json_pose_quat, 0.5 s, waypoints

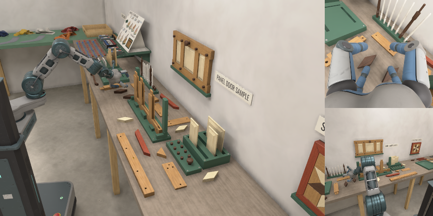R 460 -629 112, 67 -46 -59, -74 -52 -43, 85, tips 0 -52 157, 52 0 157, 0 52 158, -52 0 158. Base. Camera -1353 -683 888, 87 -12 -49, -12 -99 2
{"arm": {"position": [0.460, -0.629, 0.112], "rotation": [0.010, 0.745, -0.488, 0.455], "gripper": 0.085, "thumb": [0.000, -0.052, 0.157], "index": [0.052, 0.000, 0.157], "middle": [0.000, 0.052, 0.158], "ring": [-0.052, 0.000, 0.158]}, "base": [0.000, 0.000, 0.000]}

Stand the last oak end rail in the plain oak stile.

{"arm": {"position": [0.459, -0.629, 0.112]}, "base": [0.092, 0.000, -0.002]}
